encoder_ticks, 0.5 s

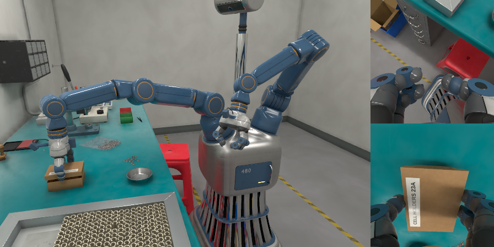R joints 74 49 13 31 -18 82 111, 224 -776 68, 0 0 -100, -100 -3 0, 80, tips 0 -51 116, 15 51 117, -16 51 117. L joints -21 43 41 112 113 -41 -39, 348 -213 139, 29 -37 -88, -79 -62 0, 25, tips 0 25 108, 15 -23 109, -16 -23 109. Torso joints 19. Camera 1087 -560 486, -92 24 -32, 25 97 -1
2888,2605,2198,2400,1843,2981,3314,80,0,-51,116,15,51,117,-16,51,117,1811,2532,2515,3317,3331,1580,1609,25,0,25,108,15,-23,109,-16,-23,109,19

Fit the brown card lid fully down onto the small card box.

2888,2613,2193,2416,1842,2960,3318,65,0,-43,116,15,44,117,-16,43,117,1811,2532,2515,3317,3332,1580,1609,25,0,25,108,15,-24,109,-16,-22,109,19
